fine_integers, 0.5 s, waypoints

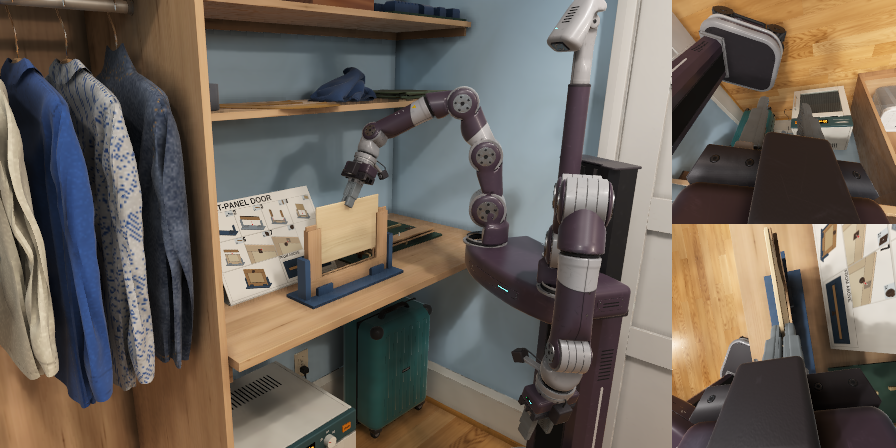R 464 -295 1144, 46 27 -85, 51 -86 0, 5. L 249 382 816, -3 -33 -94, 99 8 -6, 40. Base. Camera 859 1173 1514, -23 -93 -28, -97 24 -1
46380,-29474,114403,-27893,-7583,-7980,545,24881,38245,81650,19598,21509,-3893,3970,0,0,0

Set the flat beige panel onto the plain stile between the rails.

46243,-29502,109912,-27915,-7557,-7938,0,24873,38250,81643,19597,21501,-3876,3970,6,-13,0
